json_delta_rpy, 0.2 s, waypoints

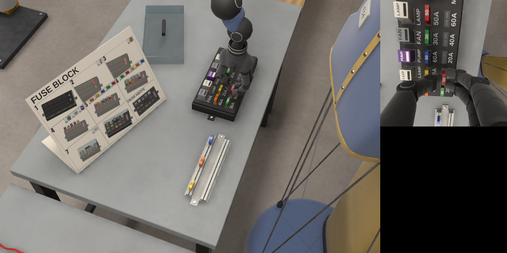R 413 -273 88, 0 0 -100, -97 26 0, 4, tips 0 -13 176, 15 13 178, -15 13 178. Base. Camera 462 737 1251, 6 -58 -81, -99 -10 0

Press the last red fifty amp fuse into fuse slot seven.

{"arm": {"position": {"x": -0.2, "y": 0.7, "z": -1.3}, "rotation": {"roll": -0.1, "pitch": -0.3, "yaw": 0.3}, "grip": 0.00, "thumb": {"thumb_x": 0.0, "thumb_y": 10.7, "thumb_z": -4.9}, "index": {"index_x": 0.0, "index_y": -9.6, "index_z": -3.7}, "middle": {"middle_x": 0.0, "middle_y": -8.6, "middle_z": -3.0}}, "base": {"forward": -0.2, "left": -0.3, "turn_left": 0.0}}
